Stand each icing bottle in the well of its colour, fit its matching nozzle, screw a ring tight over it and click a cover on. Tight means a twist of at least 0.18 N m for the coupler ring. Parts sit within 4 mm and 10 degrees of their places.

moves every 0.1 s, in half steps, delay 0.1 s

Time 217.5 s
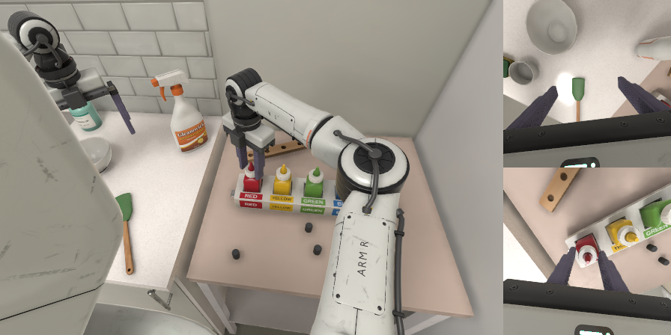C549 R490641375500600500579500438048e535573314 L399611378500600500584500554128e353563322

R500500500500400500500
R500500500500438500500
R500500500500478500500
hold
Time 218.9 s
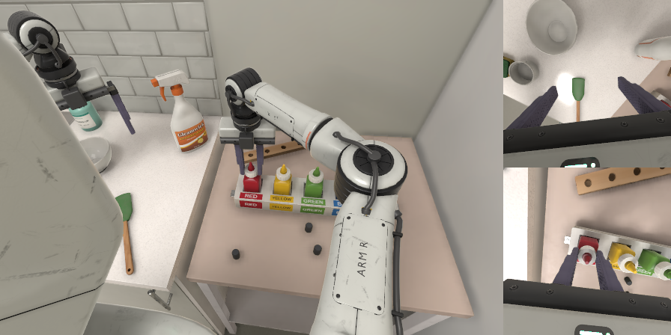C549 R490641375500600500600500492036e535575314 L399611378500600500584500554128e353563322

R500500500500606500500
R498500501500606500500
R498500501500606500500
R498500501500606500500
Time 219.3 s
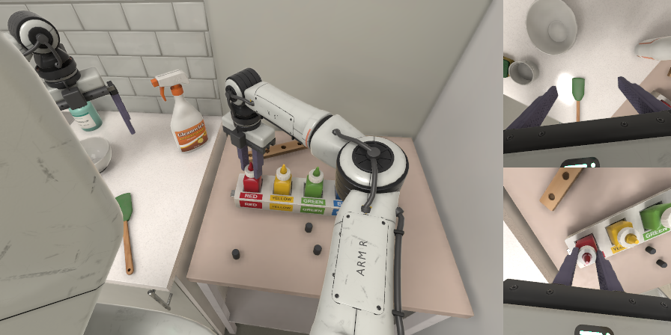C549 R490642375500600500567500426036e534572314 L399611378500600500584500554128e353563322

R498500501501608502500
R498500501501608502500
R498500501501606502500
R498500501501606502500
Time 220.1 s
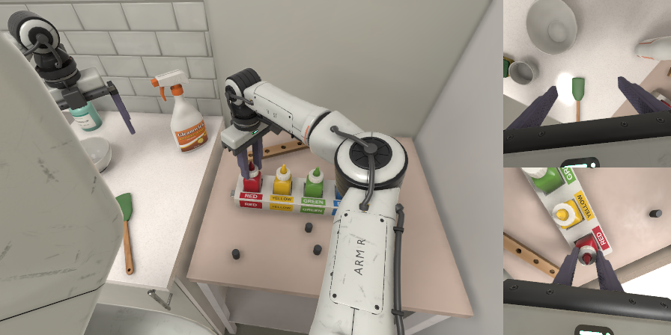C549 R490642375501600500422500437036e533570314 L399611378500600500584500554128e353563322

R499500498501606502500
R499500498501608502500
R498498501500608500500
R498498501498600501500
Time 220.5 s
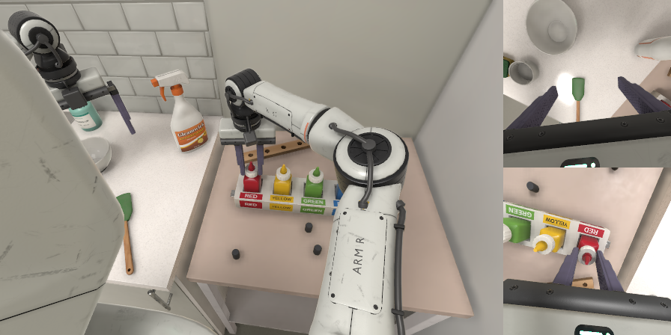C549 R490642375500600500401500514036e533568314 L399611378500600500584500554128e353563322

R498498501501562502500
R499498498501520502500
hold
hold
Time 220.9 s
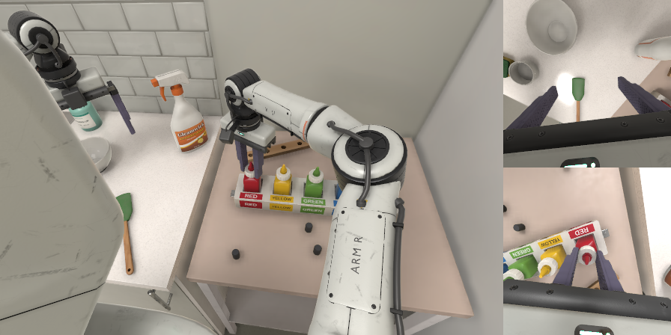C549 R490642375500600500419500558036e533567314 L399611378500600500584500554128e353563322

R498500501500544500500
R498500501500588500500
R498498501501602502500e496484498
R499498503501596502500
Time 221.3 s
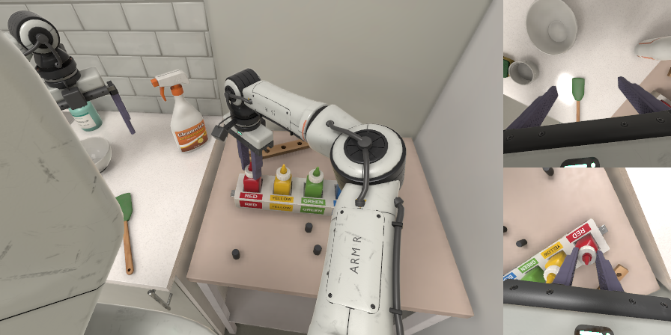C549 R490642375501600499442501581036e532566314 L399611378500600500584500554128e353563322

R498498501501562502500
hold
hold
R501500502500502500500
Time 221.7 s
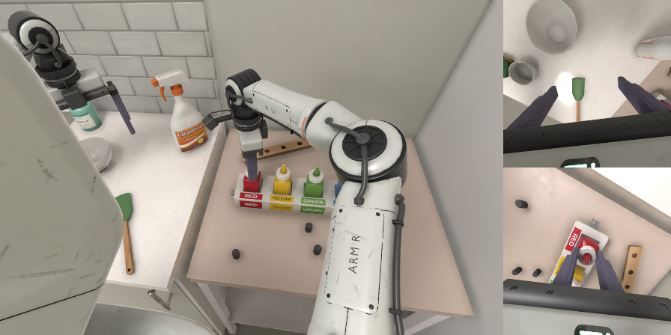C549 R490642375500600500483500599037e532564313 L399611378500600500584500554128e353563322

hold
hold
R501500502502540499500
R501500502502572499500
R498500501500552500500
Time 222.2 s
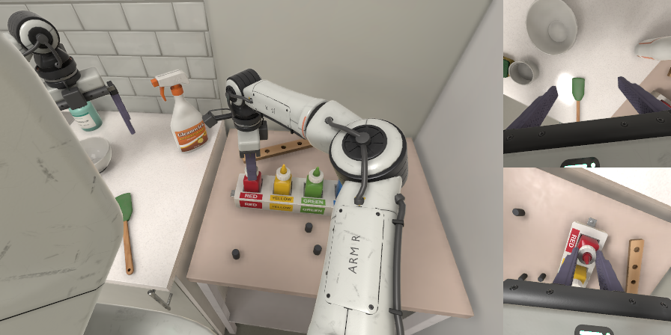C549 R490642375500600500502500600036e532564313 L399611378500600500584500554128e353563322

R499500503500522500500
R501500502500508500500
hold
R501500502500504500514
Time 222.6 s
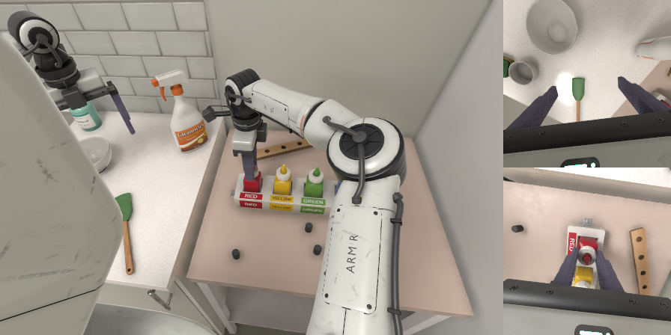C549 R490642375500600500517500599037e531563313 L399611378500600500584500554128e353563322

hold
hold
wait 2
R499500498
R499496498
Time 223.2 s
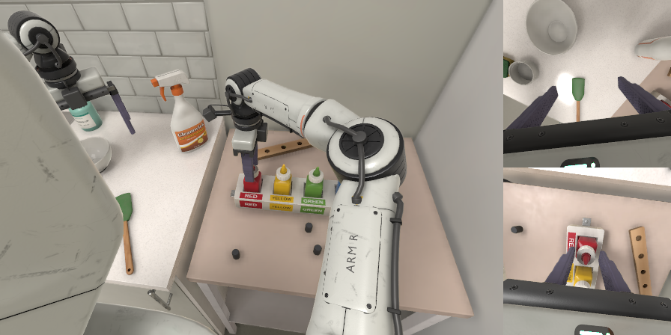C549 R490642375500600500518500598051e531563313 L399611378500600500584500554128e353563322

R499480498500494500500
R499460498500486500500
R498434489500476500500
R494416475500468500484
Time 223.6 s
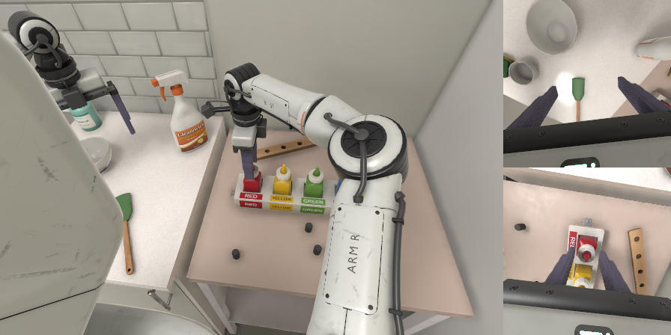C549 R490637375500600500513500599051e531561313 L399611378500600500584500554128e353563322

R488436444500464500500
R480466411500464500500
R477488396500464500500
R477498392498464501500
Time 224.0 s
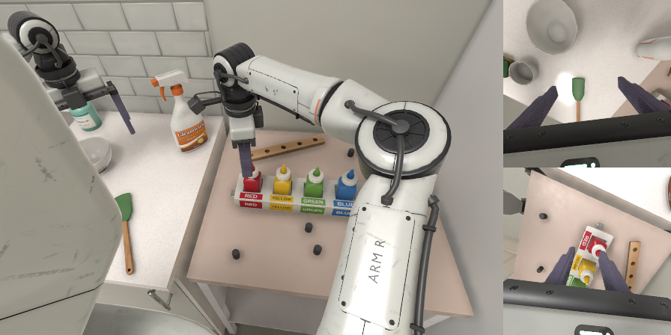C549 R487624363500600501487499599045e538553307 L399612378500600500584500554128e353563322

R474502391497464499500e531480471
R475504393497464499500e525482475
R477524399497464499500e521496484
R480548411497464502500e515512498
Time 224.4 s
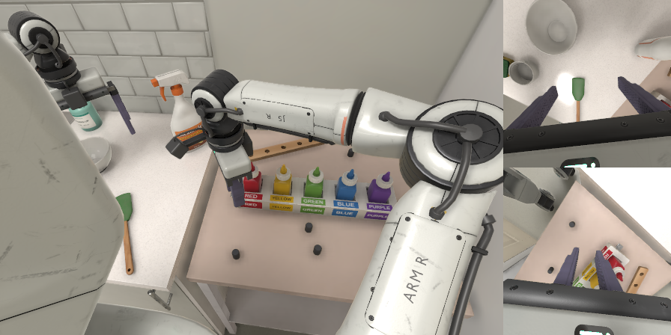C549 R482624339500600501460499592035e545548300 L399612378500600500584500554128e353563322

R487576442497464502500e507528512
R494598471498464501500
R498608489497464499500
R499604498498466501500
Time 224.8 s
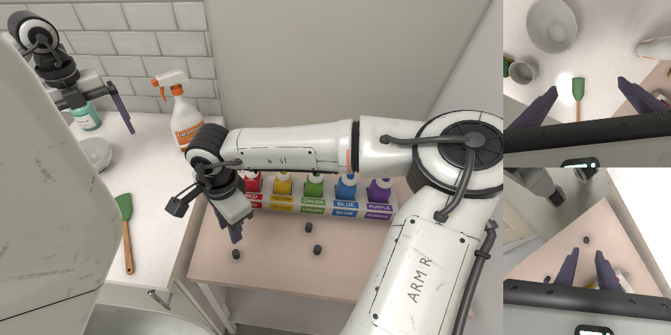C549 R479639326500600501437499577035e547554302 L399611378500600500584500554128e353563322

R500580500500474500500
R500552500500484500500
R500524500501492502500
R500508500
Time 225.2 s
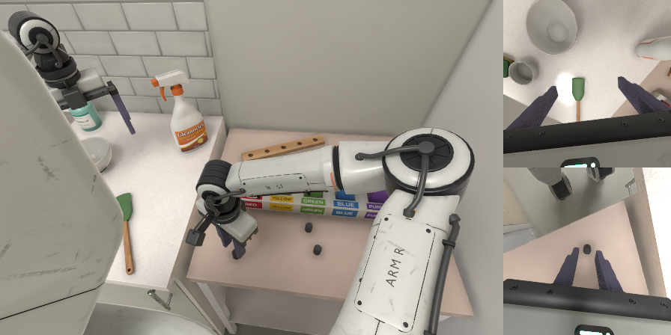C549 R478657326500600499422501563035e546563307 L399611378500600500584500554128e353563322

hold
hold
R500512500
R500526500
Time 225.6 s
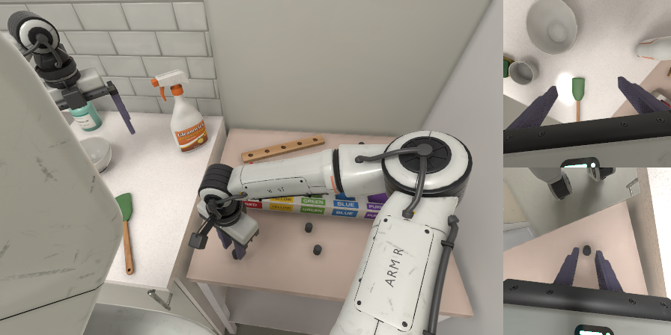C549 R478658326499600500421500562035e546564307 L399611378500600500584500554128e353563322

R500536500
R500536500
R500522500
hold
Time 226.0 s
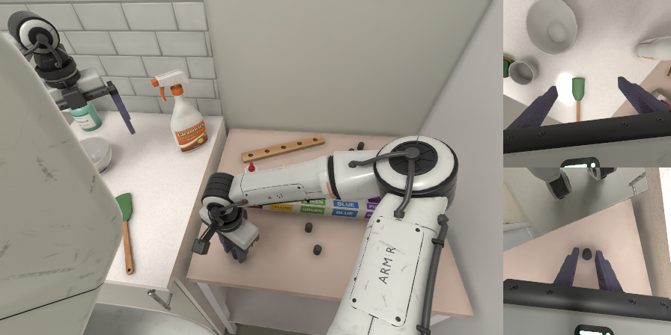C549 R478665326500600500422500562035e545568308 L399611378500600500584500554128e353563322

hold
R500500500500500500472
hold
hold
hold
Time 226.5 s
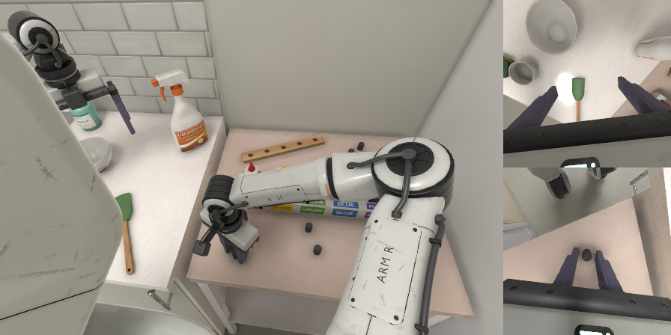C549 R478666326500600500422500562033e545568308 L399611378500600500584500554128e353563322

hold
hold
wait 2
R500482500e500482496
R500460500
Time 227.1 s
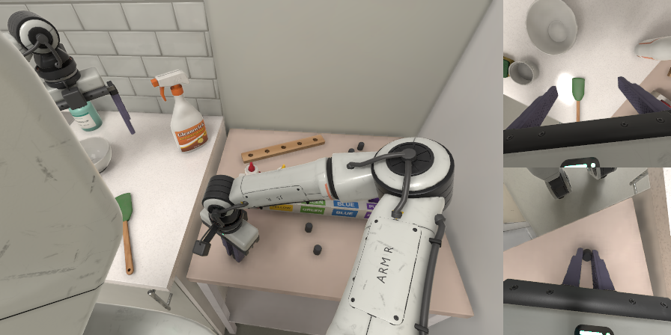C549 R478666326500600500422500562018e545568308 L399612378500600500584500554128e353563322

R500430500
R500408504
R503400512
R506400525499500498500
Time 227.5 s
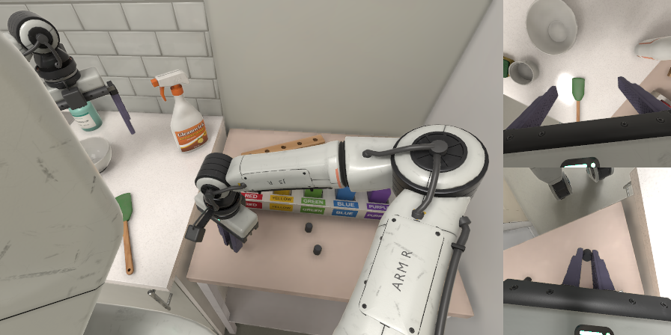C549 R479649326499600500422499562018e547560305 L399611378500600500584500554128e353563322

R510410546
R515424566
R519446583
R521466593
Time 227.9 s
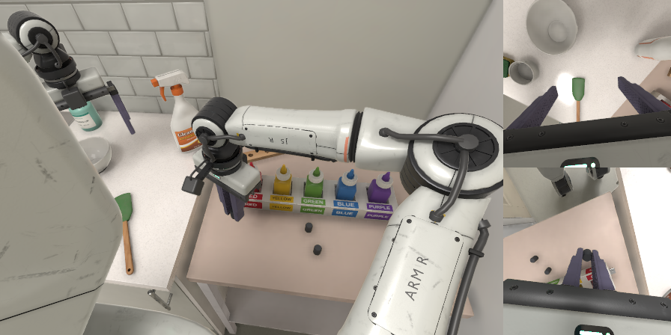C549 R481630338500600500422500562018e547554302 L399611378500600500584500554128e353563322

R522484599
R523494604
R523500604
R522504599
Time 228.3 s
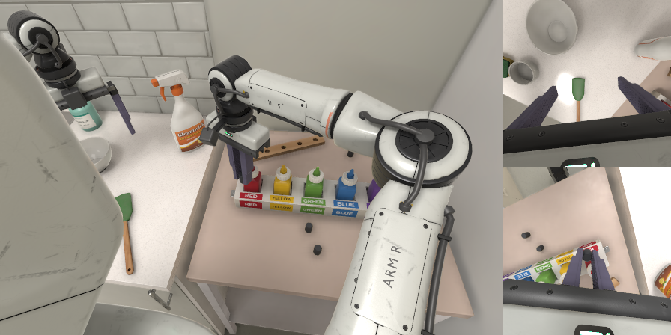C549 R486626360500600499422500562018e541557307 L399611378500600500584500554128e353563322

R517504576
R511502552
R507502526
hold
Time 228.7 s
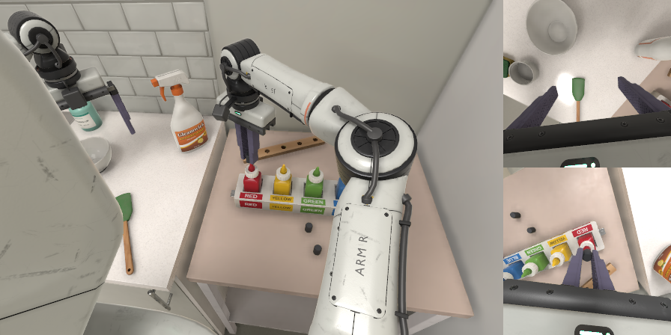C549 R490627374500600499422500562018e532561312 L399611378500600500584500554128e353563322

hold
hold
R500504500
R500510500
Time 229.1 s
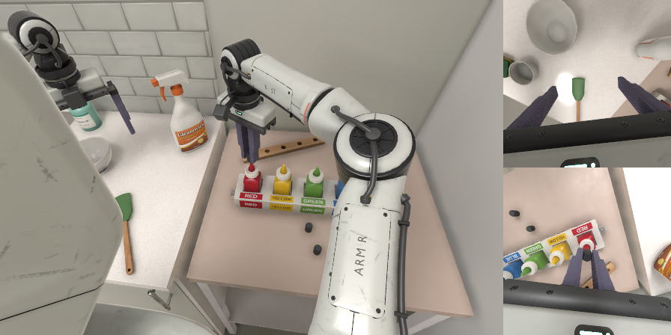C549 R490627375500600500422500562018e532561312 L399611378500600500584500554128e353563322

R500520500
R500526500e501504502
R500528500
R500526500
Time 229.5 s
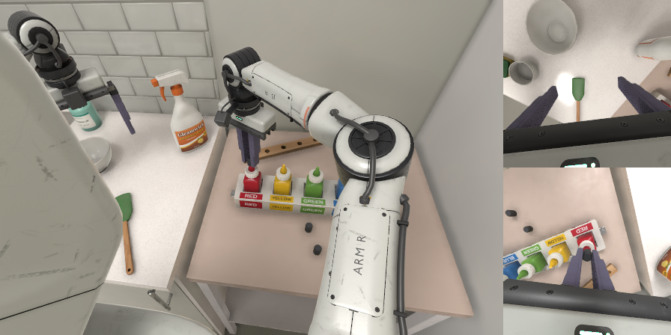C549 R490632375500600500422500562018e532562313 L399611378500600500584500554128e353563322

R500526500
R500522500
R500526500
R500534500
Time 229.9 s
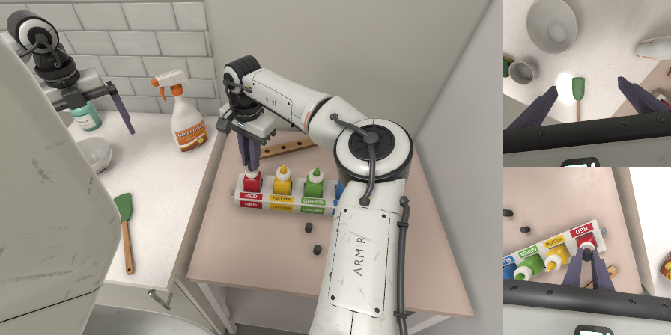C549 R490635375500600501422500562018e533564313 L399611378500600500584500554128e353563322

R497534499
R497532499
R497518499
R499502498
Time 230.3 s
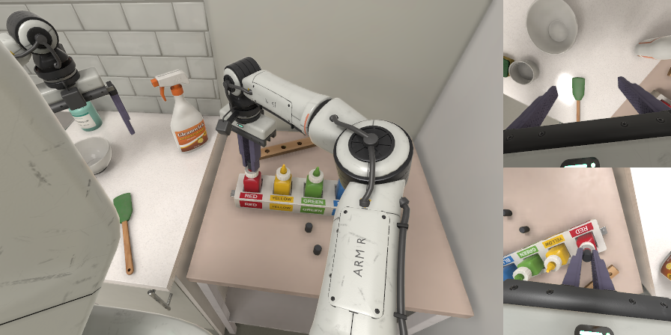C549 R490635375500600501422500562018e533564313 L399611378500600500584500554128e353563322

R497488499
R499476498
R499476498
hold
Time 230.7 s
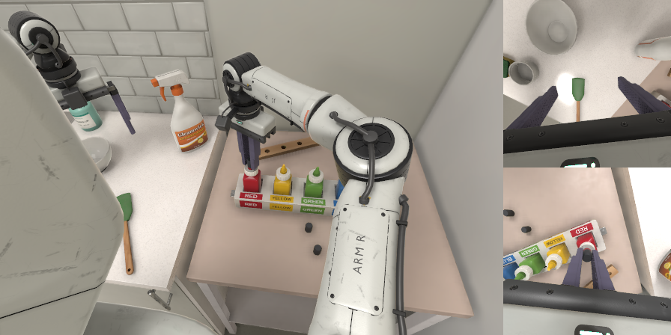C549 R490633375500600500422500562018e532563313 L399611378500600500584500554128e353563322

R500496500
hold
R500498500
R500504500
R500510500
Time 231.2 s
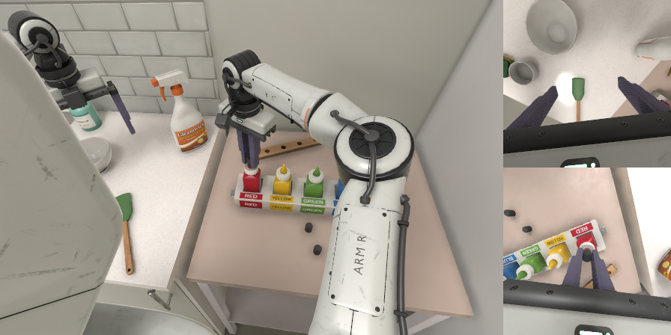C549 R490632375500600500422500562018e532562313 L399611378500600500584500554128e353563322

R500514500
R500514500500500500517
R500508500
hold
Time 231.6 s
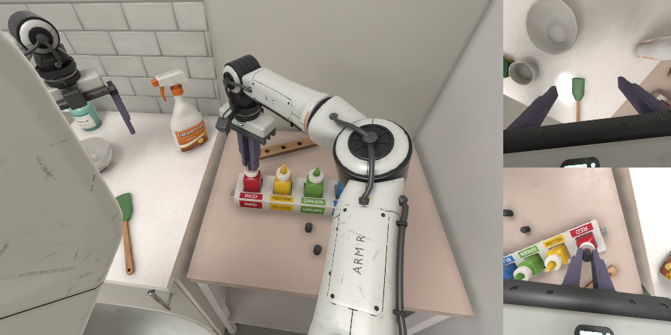C549 R490635375500600500422500562018e533564313 L399611378500600500584500554128e353563322

hold
hold
hold
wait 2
R500484500
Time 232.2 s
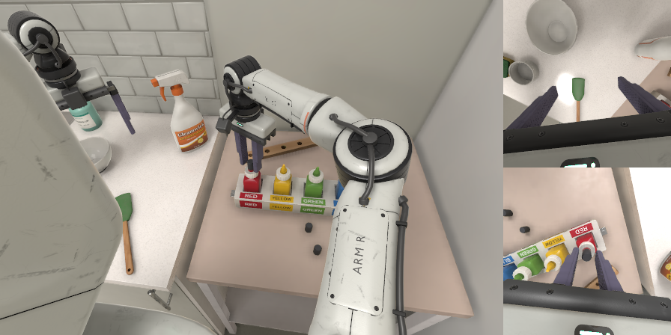C549 R490635375500600500422500562035e533564313 L399611378500600500584500554128e353563322

R501464497
R509444487
R520436476
R541458453
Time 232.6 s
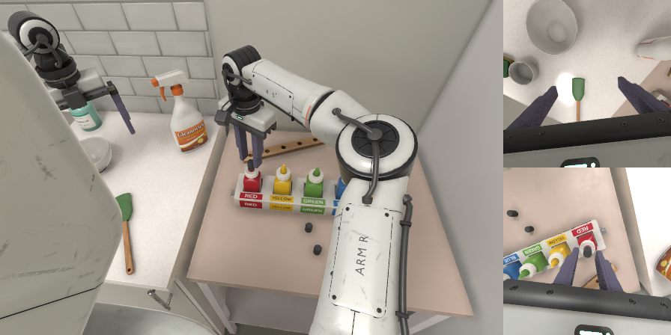C549 R491628374500600500422500562035e533561312 L399612378500600500584500554128e353563322

R561486431
R570498423
R569500421
R569502421e579498434
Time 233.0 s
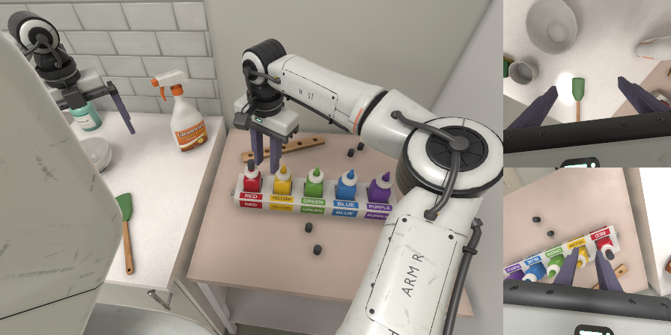C549 R502622360500600501422499562035e550556302 L399611378500600500584500554128e353563322

R569504421e572502431
R567510422e568512429
R565522423e564522429
R562542430e557530433
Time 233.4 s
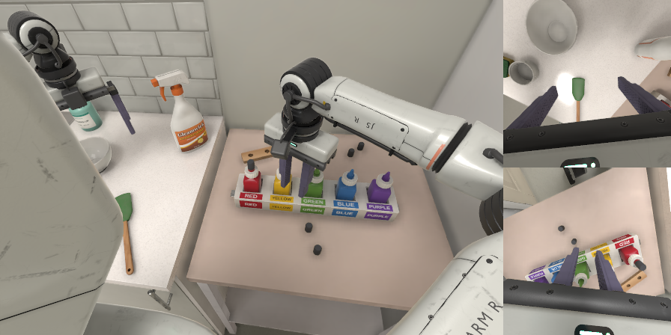C549 R517623343500600501422499562035e566557286 L399612378500600500584500554128e353563322

R553560438
R541578453
R527590469
R514596482
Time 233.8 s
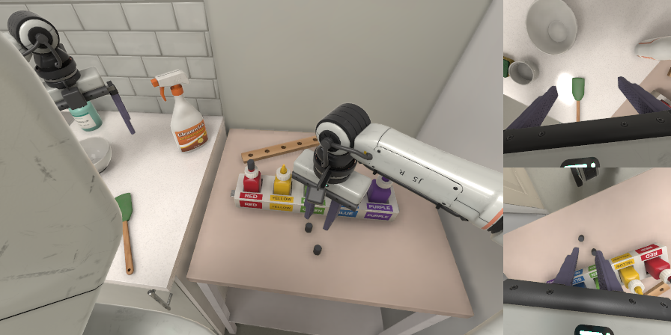C549 R529636330500600501422500562035e577565272 L399611378500600500584500554128e353563322

R506594491
R503574498
R500550500e498510508
R498524501e499500503
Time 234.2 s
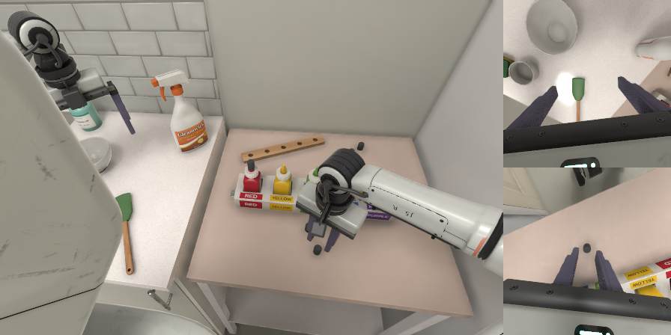C549 R531655327500600500422500562035e579573272 L399612378500600500584500554128e353563322

hold
hold
hold
R500514500
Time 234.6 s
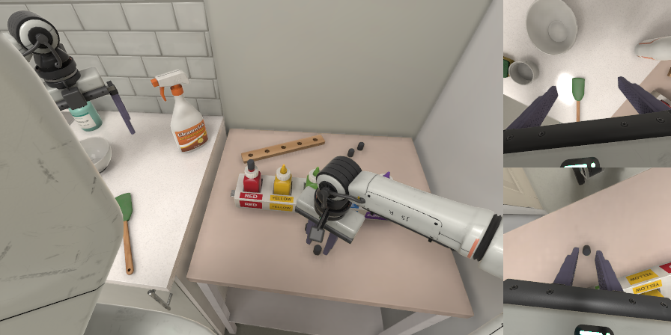C549 R531658327500600500422500562035e579573272 L399611378500600500584500554128e353563322

R500528500
R500536500
R501534502
R500522500
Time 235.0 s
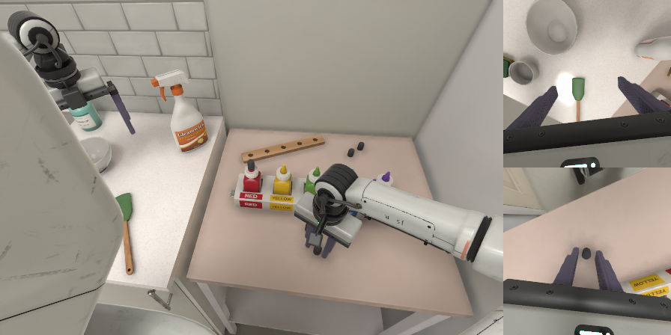C549 R531664327500600500422500562035e579575274 L399611378500600500584500554128e353563322

hold
hold
R500500500500500500472
hold
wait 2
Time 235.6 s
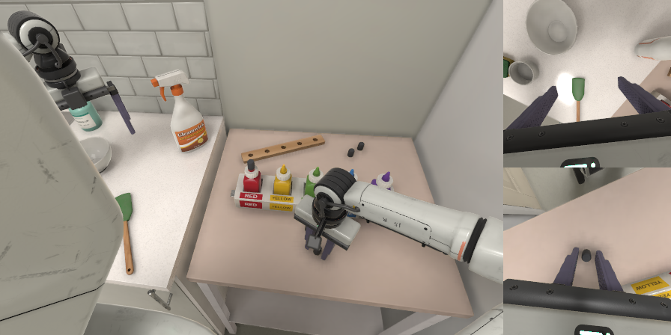C549 R531666327500600500422500562035e579576274 L399611378500600500584500554128e353563322

hold
hold
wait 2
R500482500
R500460500
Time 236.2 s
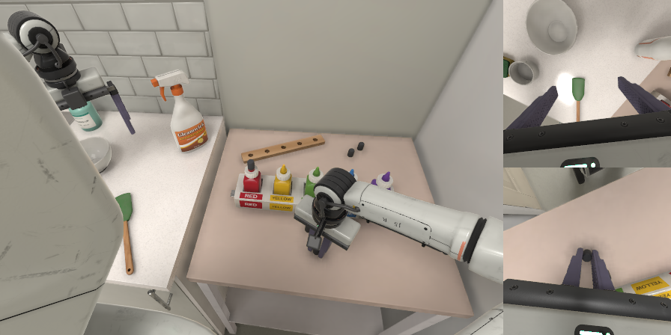C549 R531666327500600500422500562018e579576274 L399611378500600500584500554128e353563322

R500432500
R499410503e500470488
R496402512e495462496
R491404523e488462510
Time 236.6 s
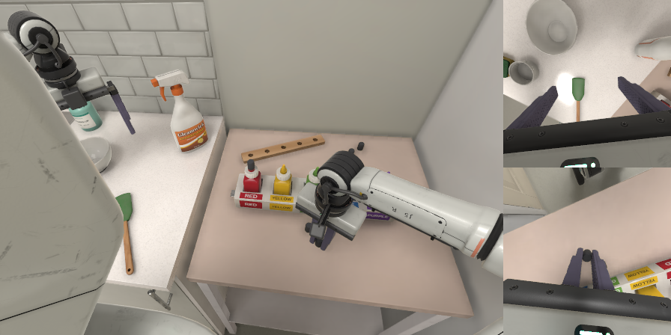C549 R531652328500600501422500562018e579571271 L399611378500600500584500554128e353563322

R482412539e478462528
R474424556e464462548
R468444572e454466562
R463462585e446472567
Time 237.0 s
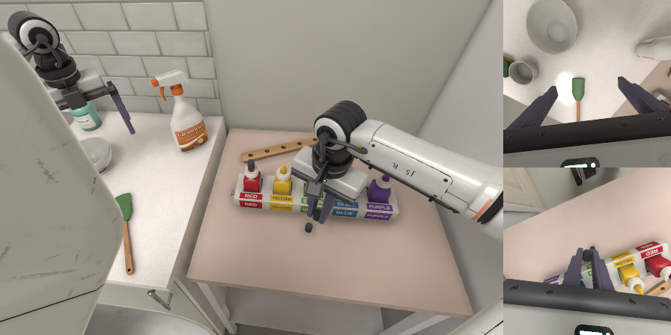C549 R527632336500600500422500562018e574563277 L399611378500600500584500554128e353563322

R460480591
R458492595
R457500593
R461502588
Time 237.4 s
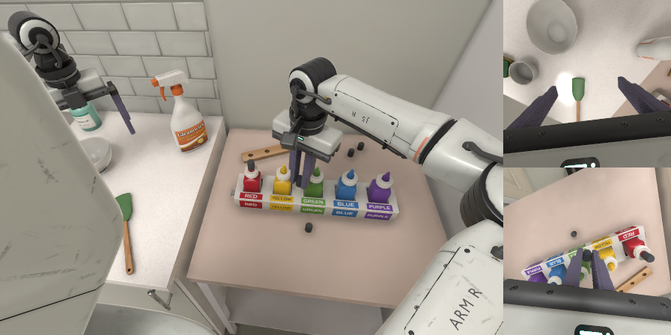C549 R518627355500600499422501562018e560559294 L399611378500600500584500554128e353563322

R471502570
R482502547
R493502523
hold
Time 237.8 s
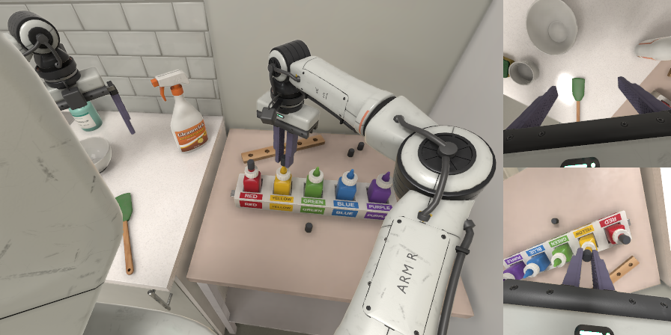C549 R511627371500600499422501562018e547560305 L399612378500600500584500554128e353563322

hold
hold
hold
hold
R500506500
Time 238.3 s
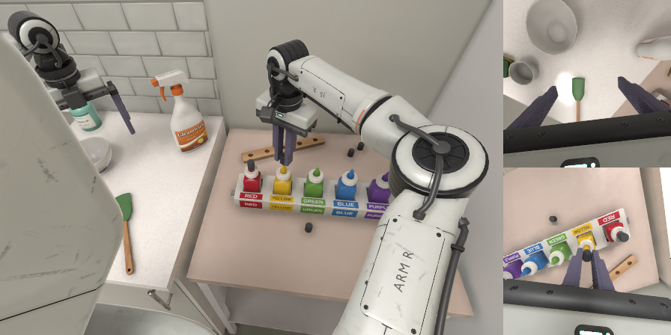C549 R511627371500600500422500562018e547561305 L399611378500600500584500554128e353563322

R500512500
R500520500
R500526500
R500528500
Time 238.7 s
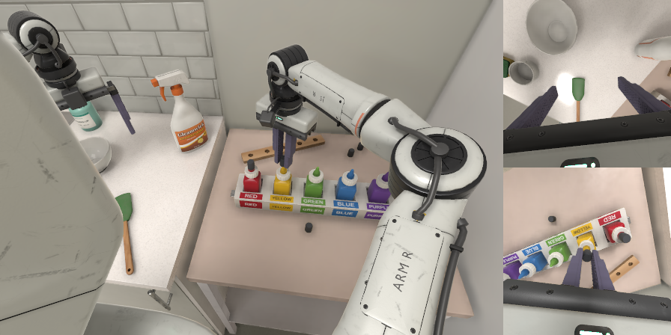C549 R511630372500600500422500562018e547562305 L399611378500600500584500554128e353563322

R500526500
R500524500
R500522500
R500526500
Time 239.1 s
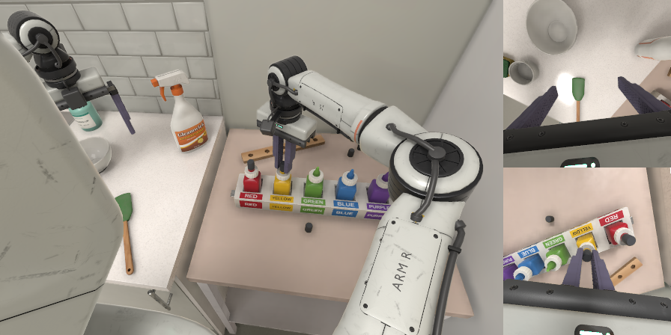C549 R512635372500600500422500562018e548564306 L399611378500600500584500554128e353563322

R500534500
R499536498
R499532498
R500518500
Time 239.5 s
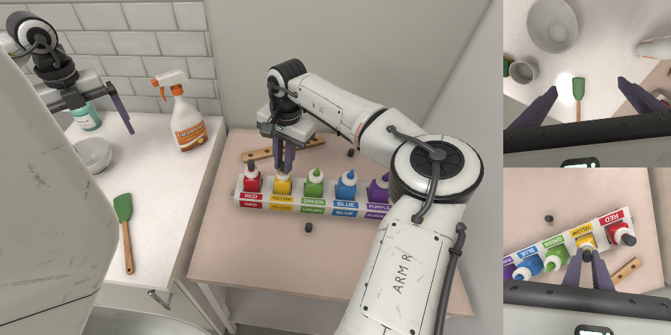C549 R512636372500600501422499562019e548564306 L399611378500600500584500554128e353563322

R500502500
R500488500
R499478498
R497480499
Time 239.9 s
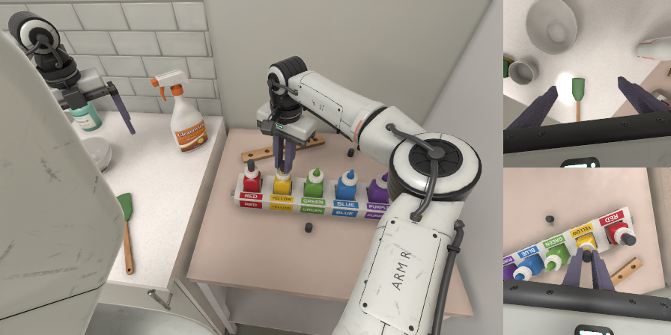C549 R512634372500600500422500562018e548564306 L399612379500600500584500554128e353563322

R500492500
hold
hold
R500502500
R500506500
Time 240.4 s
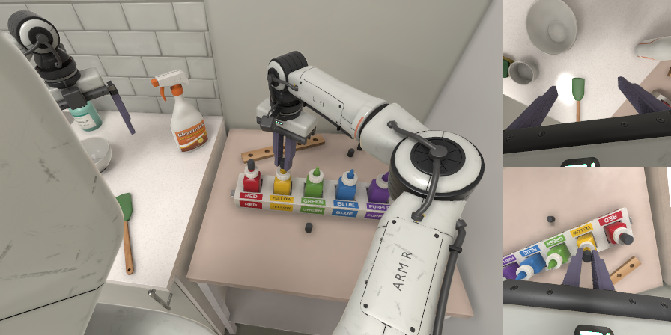C549 R512632371500600500422500562018e548563306 L399611378500600500584500554128e353563322

R500510500
R500514500
R500516500
R500518500
